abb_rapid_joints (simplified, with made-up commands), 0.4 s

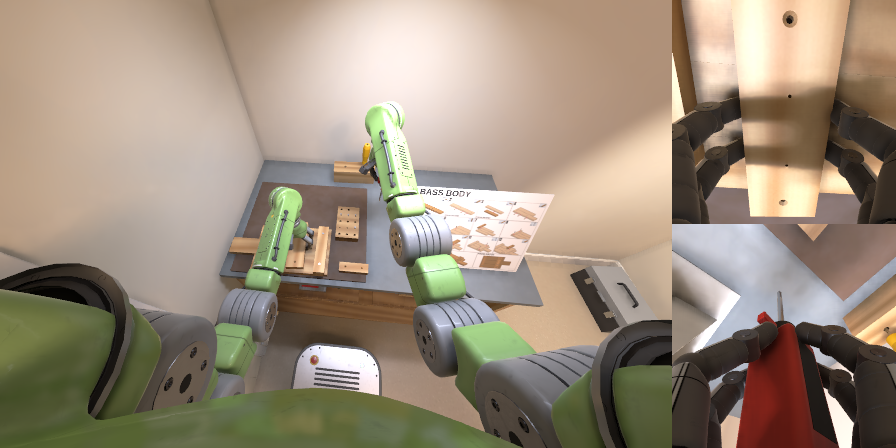R joints -14 32 46 31 31 -125 12, 680 -104 230, 20 -17 -96, 74 68 4, 11, tips 20 -11 144, 18 16 145, -18 26 146, -18 -22 145. L joints -1 -16 65 47 39 -118 -45, 495 190 43, 0 0 -100, -7 100 0, 57, tips 19 37 146, 18 -35 146, -18 -35 146, -18 37 146. Torso joints 809. Base. Camera 106 7 793, 55 5 -84, 10 -100 0
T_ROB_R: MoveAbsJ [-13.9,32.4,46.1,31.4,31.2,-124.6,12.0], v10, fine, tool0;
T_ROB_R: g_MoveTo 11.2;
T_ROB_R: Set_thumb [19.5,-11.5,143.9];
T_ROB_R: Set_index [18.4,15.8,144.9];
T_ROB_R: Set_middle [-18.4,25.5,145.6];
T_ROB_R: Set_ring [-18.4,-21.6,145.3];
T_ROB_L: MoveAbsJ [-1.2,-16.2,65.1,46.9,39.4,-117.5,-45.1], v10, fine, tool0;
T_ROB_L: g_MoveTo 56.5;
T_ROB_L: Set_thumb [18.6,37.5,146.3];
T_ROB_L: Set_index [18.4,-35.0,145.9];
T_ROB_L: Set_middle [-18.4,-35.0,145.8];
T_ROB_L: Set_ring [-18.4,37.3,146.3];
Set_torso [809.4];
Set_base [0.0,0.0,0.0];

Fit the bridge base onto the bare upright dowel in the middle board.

T_ROB_R: MoveAbsJ [-13.9,32.3,46.3,31.4,31.3,-124.8,12.1], v10, fine, tool0;
T_ROB_R: g_MoveTo 0.0;
T_ROB_R: Set_thumb [15.8,12.8,128.9];
T_ROB_R: Set_index [24.4,-24.3,118.9];
T_ROB_R: Set_middle [-12.4,-18.5,121.6];
T_ROB_R: Set_ring [-12.4,22.4,118.3];
T_ROB_L: MoveAbsJ [-0.8,-16.8,66.6,47.1,40.3,-119.1,-44.6], v30, fine, tool0;
T_ROB_L: g_MoveTo 41.8;
T_ROB_L: Set_thumb [18.6,4.3,135.7];
T_ROB_L: Set_index [18.4,12.8,125.1];
T_ROB_L: Set_middle [-18.4,12.0,125.4];
T_ROB_L: Set_ring [-18.4,-11.3,125.5];
Set_base [0.1,0.0,0.0];
